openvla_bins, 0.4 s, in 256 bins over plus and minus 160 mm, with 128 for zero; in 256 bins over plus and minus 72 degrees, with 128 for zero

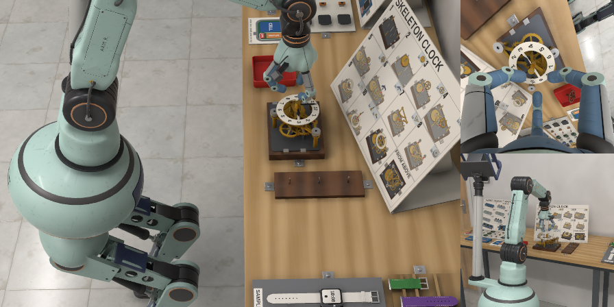R 147 -144 1702, 4 67 74, -49 -63 59, 38, tips 0 -28 135, 23 13 135, -23 13 134. Base. Camera 1315, -4 -66 -75

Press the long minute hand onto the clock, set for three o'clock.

100 77 118 128 128 128 107 128 126 129 128 128 128 128 128 127 128 128 128
